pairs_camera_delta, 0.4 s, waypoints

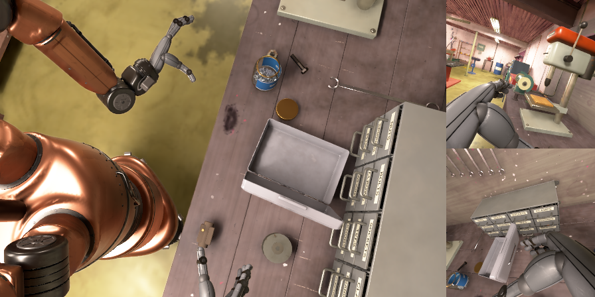R 2 201 605, 16 -79 60, 84 43 34, 81, tips 13 -10 103, 18 89 104, 3 90 105, -11 90 102. L -63 -235 809, 96 -4 29, 3 100 3, 81, tips 13 31 89, 18 -111 90, 3 -110 91, -11 -111 88. Camera 1015, -1 -19 -98

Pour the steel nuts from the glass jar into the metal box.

R: position x=+0 y=+0 z=+0 | L: position x=+48 y=+17 z=+85 rotation rx=-6.6 ry=+3.6 rz=-5.9 thumb thumb_x=+0 thumb_y=+0 thumb_z=+0 index index_x=+0 index_y=+0 index_z=+0 middle middle_x=+0 middle_y=+0 middle_z=+0 ring ring_x=+0 ring_y=+1 ring_z=+0
